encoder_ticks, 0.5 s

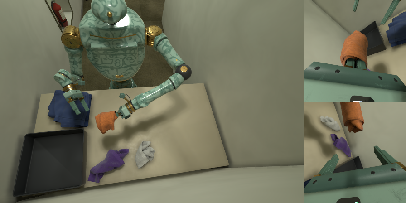R joints 14 11 7 142 69 -104 -45, 457 -203 351, 82 41 -40, 49 -13 86, 107. L joints 95 31 -106 101 -157 1 -174, 521 -57 349, 34 -90 -27, -58 3 -82, 6. Torso joints 410. Base. Camera 807 67 1186, -40 14 -90, 13 99 10
2208,2178,2123,3664,2832,859,1536,107,3123,2405,841,3196,259,2055,74,6,410,0,0,2048

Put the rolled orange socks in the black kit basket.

2088,2070,1990,3670,2528,1189,1325,110,3124,2405,842,3197,258,2056,73,4,409,0,0,2048
